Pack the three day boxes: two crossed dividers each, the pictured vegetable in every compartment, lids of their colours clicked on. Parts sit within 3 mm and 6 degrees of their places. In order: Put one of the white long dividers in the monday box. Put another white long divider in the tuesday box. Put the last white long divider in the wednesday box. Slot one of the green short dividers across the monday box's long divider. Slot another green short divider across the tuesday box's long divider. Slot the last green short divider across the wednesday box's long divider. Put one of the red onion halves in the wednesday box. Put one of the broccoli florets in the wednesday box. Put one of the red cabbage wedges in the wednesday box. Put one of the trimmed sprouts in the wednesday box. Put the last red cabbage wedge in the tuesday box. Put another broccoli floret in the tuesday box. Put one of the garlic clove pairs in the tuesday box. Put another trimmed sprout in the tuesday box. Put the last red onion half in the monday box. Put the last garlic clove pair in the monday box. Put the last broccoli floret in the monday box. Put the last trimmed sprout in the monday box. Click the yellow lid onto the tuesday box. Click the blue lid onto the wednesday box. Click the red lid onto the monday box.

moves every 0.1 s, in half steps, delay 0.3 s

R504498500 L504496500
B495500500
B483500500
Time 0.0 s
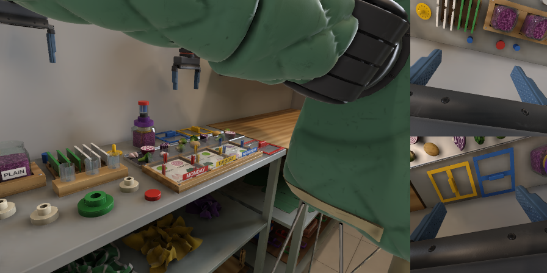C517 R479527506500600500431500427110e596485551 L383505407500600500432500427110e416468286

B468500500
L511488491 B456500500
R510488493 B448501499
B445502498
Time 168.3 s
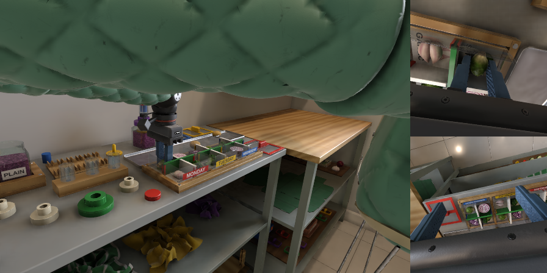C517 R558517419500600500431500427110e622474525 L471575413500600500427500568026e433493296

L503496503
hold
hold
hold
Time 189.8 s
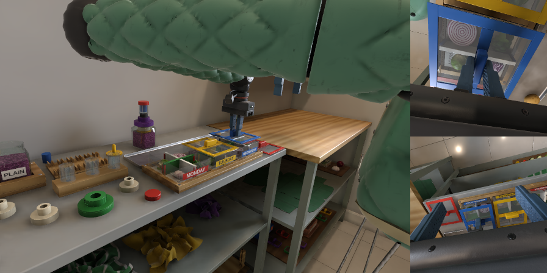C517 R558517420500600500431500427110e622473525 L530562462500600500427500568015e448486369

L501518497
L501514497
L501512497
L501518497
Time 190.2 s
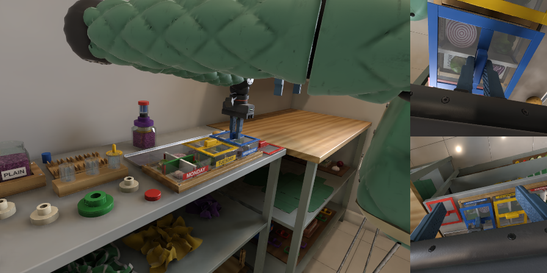C517 R558517420500600500431500427110e622473525 L530565462500600500427500568015e448487369

L501522497
L501524497
L501526497
L501524497
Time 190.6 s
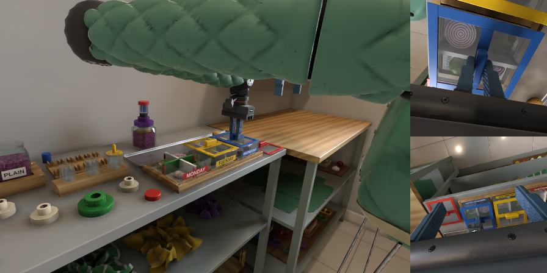C517 R558517419500600500431500427110e622473525 L530566462500600500427500568015e448488369

L501514497
L501504497
L501502497
hold
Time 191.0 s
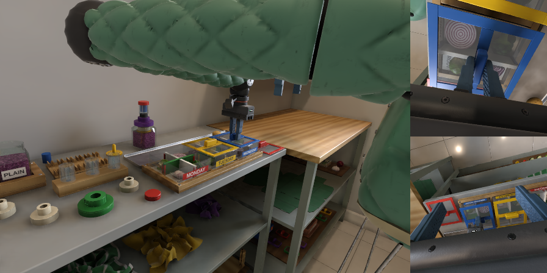C517 R558517419500600500431500427110e622473525 L530566462500600500427500568015e448489369

hold
hold
L501496497
hold
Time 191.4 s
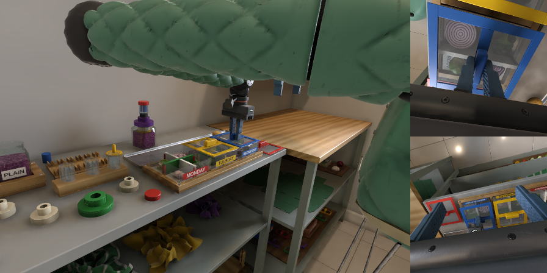C517 R558517420500600500431500427110e622473525 L530566462500600500427500568015e448489369

hold
hold
L501496497500500500515
hold
hold
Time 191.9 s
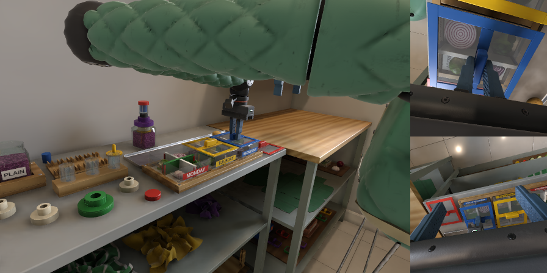C517 R558517420500600500431500427110e622473525 L530566462500600500427500568015e448489369

hold
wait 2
L498480496
L504462498
L520456511
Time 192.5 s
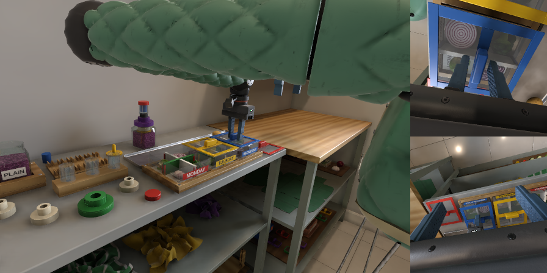C517 R558517420500600500431500427110e622473525 L530565462500600500427500568030e448488369

L540462526
L558474542e535496561
L574488553e546500574
L579496555e555504581
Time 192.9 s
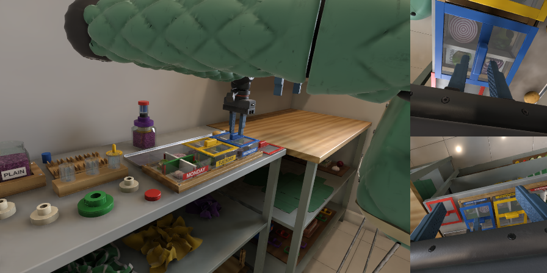C517 R558517419500600500431500427110e622473525 L531559463500600500427500568030e449486371

L579498555
L573506551
L571518547
L553534536
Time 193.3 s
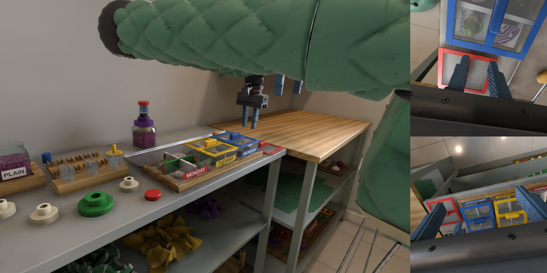C517 R558517420500600500431500427110e622473525 L544556473500600499427500568030e459484386

L531542521
L514538507e514528516
L504528500e508518509
L501510497
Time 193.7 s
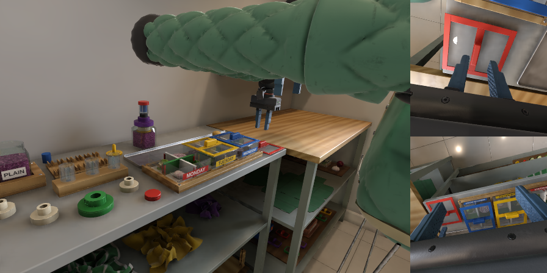C517 R558517420500600500431500427110e621473525 L560561485500600499427500568030e470488399

hold
L501496497
hold
L501500497
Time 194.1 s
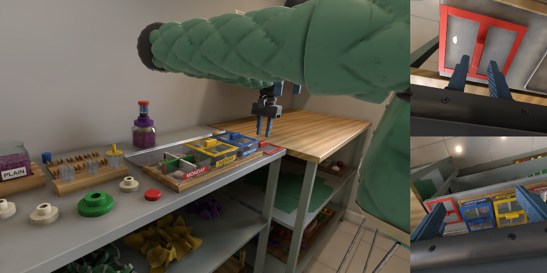C517 R558517420500600500431500427110e621473525 L562567486500600499427500568030e472491402

L501514497
L501532497
L502542495
L500540496
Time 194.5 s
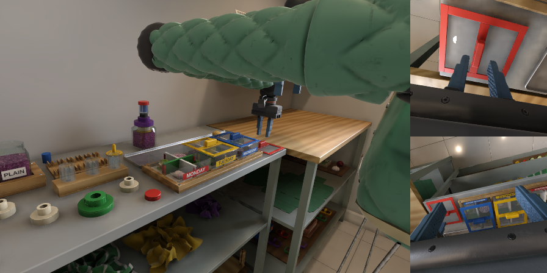C517 R558517420500600500431500427110e621473525 L562568486500600500427500568030e472491402

L501532497
L501522497
hold
L499500498
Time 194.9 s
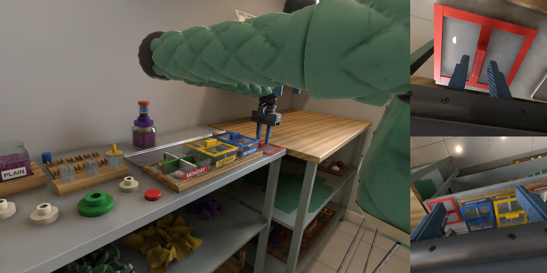C517 R558517420500600500431500427110e621473525 L563576486500600500427500568030e472496402

hold
hold
L501496497500500500470
hold
hold
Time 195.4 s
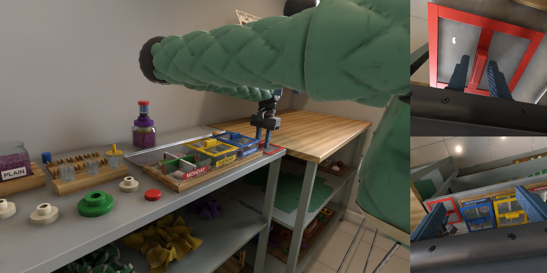C517 R558517420500600500431500427110e621473525 L563580486500600500427500568030e473498402

hold
L499482498
L499454498e497476499
L497424493
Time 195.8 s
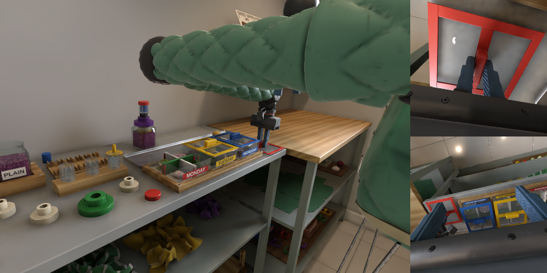C517 R558517420500600500431500427110e621473525 L563580486500600499427500568015e473498402

L492400486
L473402473
L448424451e452462447
L431452432e441476430
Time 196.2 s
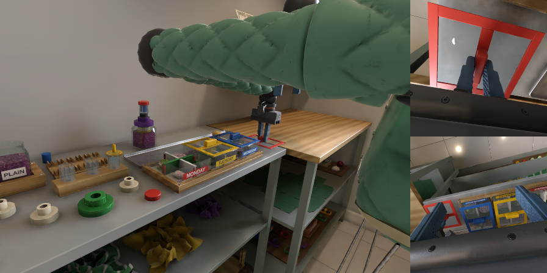C517 R558517420500600500431500427110e621473525 L562571486500600500427500568015e472493402

L421480425e436494419
L417496421e435506411
L417498421e440504408
L418498423e442504403
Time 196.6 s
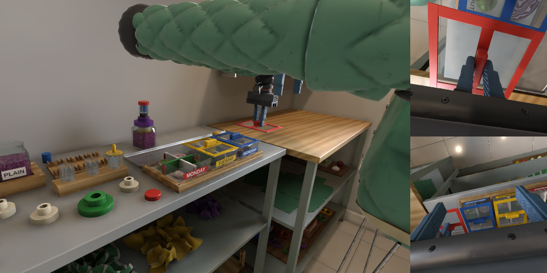C517 R558517419500600500431500427110e621473525 L552555477500600500427500568015e462483390

L417498421e443506396
L420496422e450504395
L416498419e454502389
L417498421
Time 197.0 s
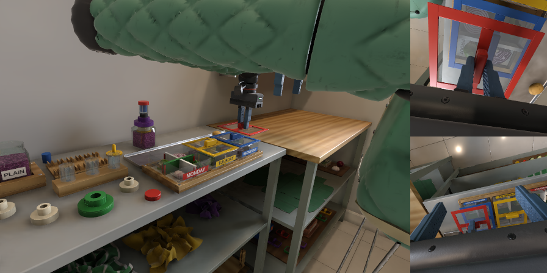C517 R558517420500600500431500427110e622473525 L534555460500600500427500568015e448483369

L416494423
L417498421
L417498421e478502385
L420498422e483502387
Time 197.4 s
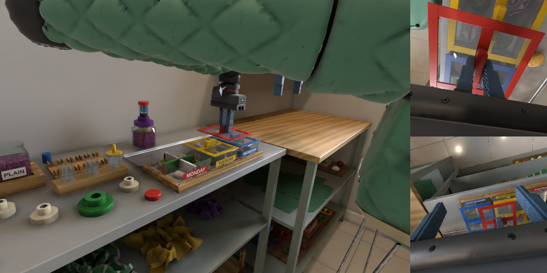C517 R558517419500600500431500427110e622473525 L516554443500600500427500568015e438482346

L418496423e488506387
L425506428e494512396
L439524440e498520416
L458532459e498524446
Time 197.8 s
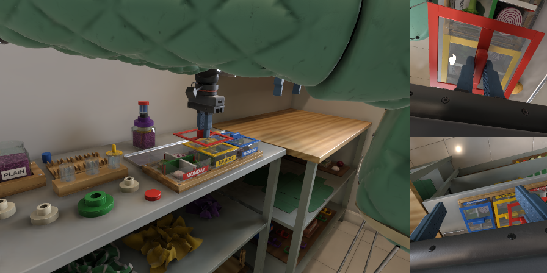C517 R558517419500600500431500427110e622474525 L498555426500600500427500568015e433483319

L479526483500500500500e499518478
L495524493e500512500
Le500514504
L503494501
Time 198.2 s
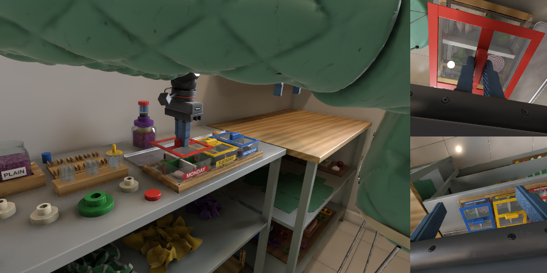C517 R558517419500600500431500427110e622473525 L484559413500600500427500568015e432485300

hold
hold
hold
hold
